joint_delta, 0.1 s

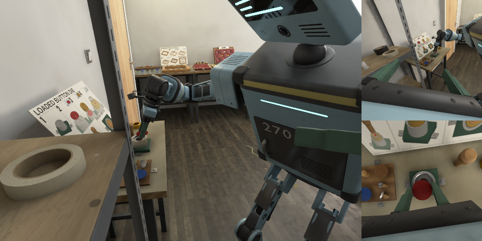R joints 8 67 34 133 63 -99 -130, 387 -481 79, 36 -16 -92, -42 -91 0, 49. L joints 72 60 -17 131 120 -50 134, 406 145 314, 20 -97 -16, -90 -12 -42, 110. Torso joints 387. Base. Camera 682 225 449, -53 -75 -40, -80 59 -5

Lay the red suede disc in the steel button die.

R502506483473491525487496 L500500501500500500500500 B500500500
